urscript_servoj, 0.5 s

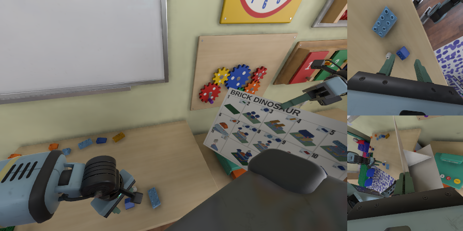R joints 145 117 -90 101 -54 98 -15, 288 -553 320, 43 59 -68, 32 -81 -50, 3. L joints 117 21 -113 118 -98 69 -52, 366 60 62, -1 0 -100, -50 86 0, 52. Torso joints 425. Base. Camera 179 -40 563, 67 -36 -65, -47 -88 0
servoj([2.5241, 2.0387, -1.5654, 1.7604, -0.9493, 1.7091, -0.2539]) # right
rq_move(249) # right
servoj([2.0498, 0.3727, -1.9753, 2.0664, -1.7096, 1.2067, -0.9060]) # left
rq_move(135) # left
set_torso([0.425])
set_base([0.000, 0.000, 0.0000])

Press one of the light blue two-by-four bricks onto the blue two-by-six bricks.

servoj([2.5240, 2.0378, -1.5653, 1.7570, -0.9451, 1.7111, -0.2524]) # right
rq_move(255) # right
servoj([2.0171, 0.1623, -1.9418, 1.9676, -1.6902, 1.2219, -1.1725]) # left
